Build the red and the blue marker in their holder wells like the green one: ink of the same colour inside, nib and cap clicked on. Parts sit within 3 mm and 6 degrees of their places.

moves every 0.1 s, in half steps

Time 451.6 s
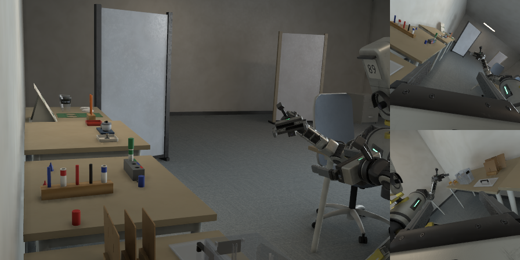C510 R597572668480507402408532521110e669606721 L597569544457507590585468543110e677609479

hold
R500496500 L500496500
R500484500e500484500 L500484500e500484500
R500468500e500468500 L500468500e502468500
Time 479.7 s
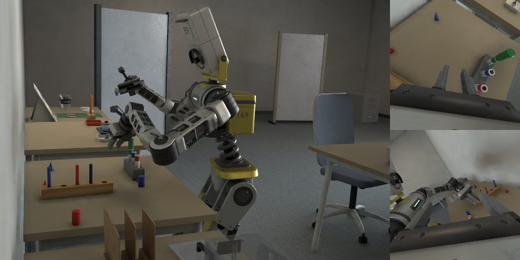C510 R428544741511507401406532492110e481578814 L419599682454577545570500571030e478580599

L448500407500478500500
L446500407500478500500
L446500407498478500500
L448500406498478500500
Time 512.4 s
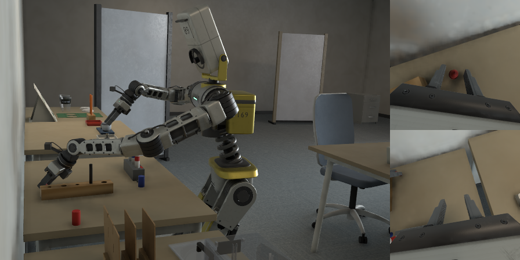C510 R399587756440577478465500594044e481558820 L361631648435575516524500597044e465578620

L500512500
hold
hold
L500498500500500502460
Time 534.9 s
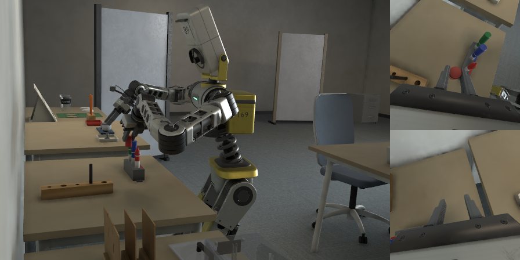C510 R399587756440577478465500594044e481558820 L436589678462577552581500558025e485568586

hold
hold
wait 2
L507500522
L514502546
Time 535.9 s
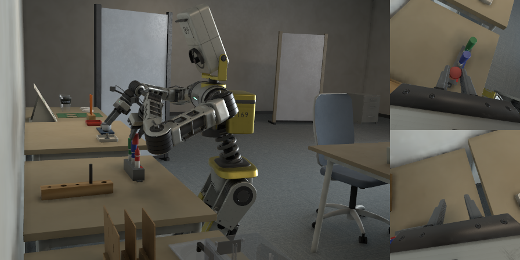C510 R399587756440577478465500594044e481558820 L441590696462577552581500558025e474571598

L510520535
L505528515
L501532502
L500532500
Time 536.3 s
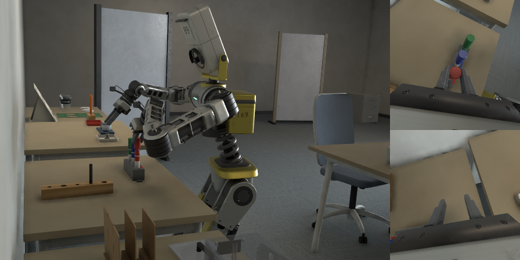C510 R399587756440577478465500594044e481558820 L442596699462577552581500558025e472574602

L500532500
L500530500
L500526500
L500522500499500498500
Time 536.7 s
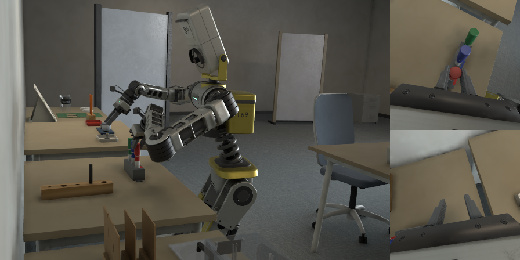C510 R399587756440577478465500594044e481558820 L442602699462576552581500558025e475578602

L500524498497500497500
L500530500495500495500
L498530500
L499530498495498495500
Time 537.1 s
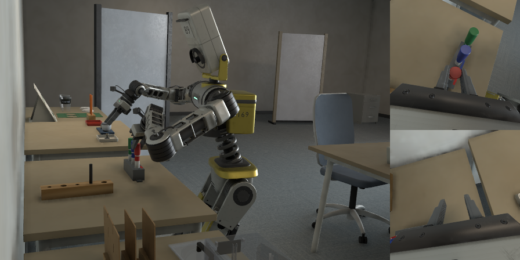C510 R400587756440577478465500594044e481558820 L442602699462577552581500558025e474578602

hold
hold
hold
L500516498499500498500
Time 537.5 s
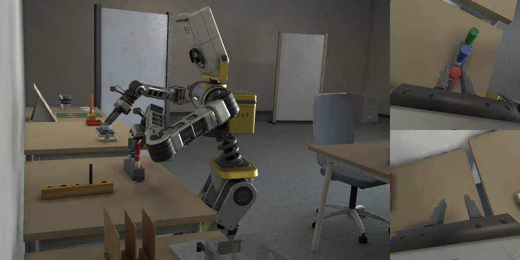C510 R400587756440577478465500594044e481558820 L442602699462577552581501558025e475578602

L500504498500500498500
L498502500
L498502500500500500521
hold
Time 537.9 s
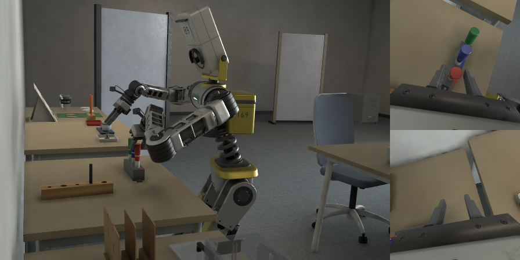C510 R399587756440577478465500594044e481558820 L442602699462576552581500558046e475578602

hold
L500498500
L500494500
L500476500e490482500
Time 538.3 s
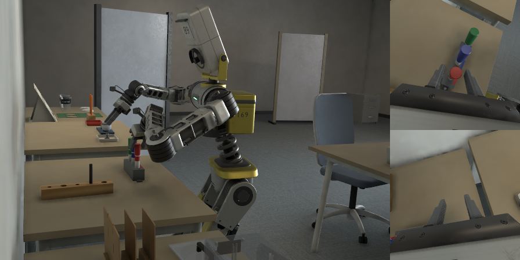C510 R399587756440577478465500594044e481558820 L442601699462576552581500558046e475578601

L501456496e484468498
L498440481
L497434460
L494442437
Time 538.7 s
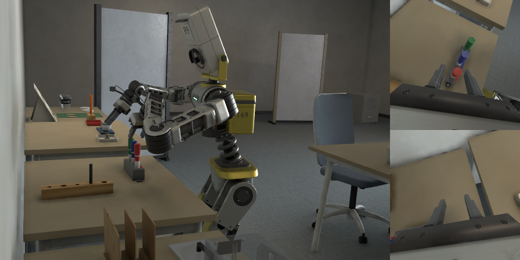C510 R399587756440577478465500594044e481558820 L442588693462576552581500558046e473570598

L490456420500500500524
L491468418
L493478426
L494488445
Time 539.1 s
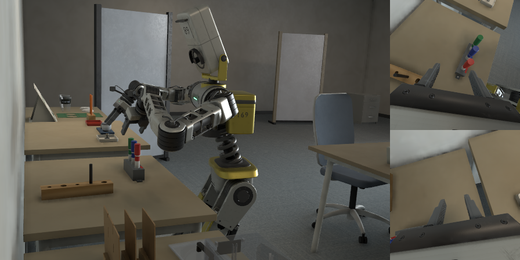C510 R399587756440577478465500594044e481558820 L440581676462576553581500558070e484565585

L494494464
L496496483
hold
hold
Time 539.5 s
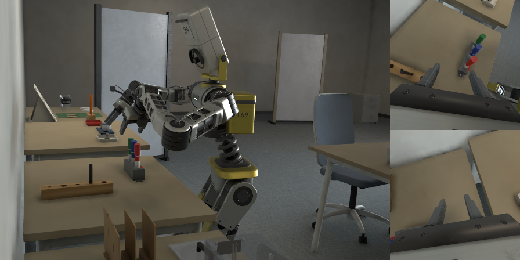C510 R399587756440577478465500594044e481558820 L439581673462576553581500558070e488564582

hold
hold
hold
hold
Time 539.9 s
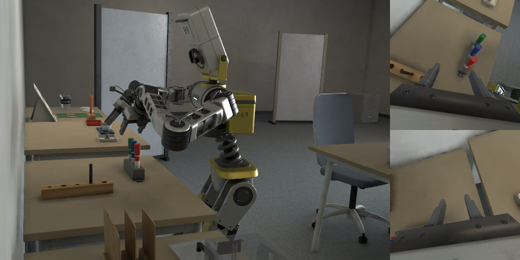C510 R399587756440577478465500594044e481558820 L439581673462576552581500558070e488564582

hold
hold
hold
hold
